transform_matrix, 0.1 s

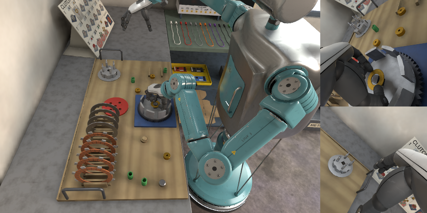R 535 -270 1075, 0 0 -100, 100 0 0, 96, tips 15 -12 123, 21 106 124, 4 106 125. L 452 42 901, 6 0 -100, -71 70 -4, 20, tips 17 -22 107, 17 -70 108, 7 -44 65. Base. Camera 508 676 1552, -8 -69 -72, -100 4 8
right matrix: 0.000 1.000 0.000 0.535 1.000 0.000 0.000 -0.270 0.000 0.000 -1.000 1.075; gripper: 0.096; thumb: 0.015 -0.012 0.123; index: 0.021 0.106 0.124; middle: 0.004 0.106 0.125
left matrix: -0.698 -0.714 0.059 0.452 -0.715 0.699 -0.002 0.042 -0.040 -0.044 -0.998 0.901; gripper: 0.020; thumb: 0.017 -0.022 0.107; index: 0.017 -0.070 0.108; middle: 0.007 -0.044 0.065
base: 0.000 0.000 0.000

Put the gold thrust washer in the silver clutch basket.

left matrix: -0.698 -0.714 0.060 0.452 -0.715 0.699 -0.002 0.042 -0.041 -0.044 -0.998 0.896; gripper: 0.005; thumb: 0.017 -0.024 0.106; index: 0.017 -0.065 0.106
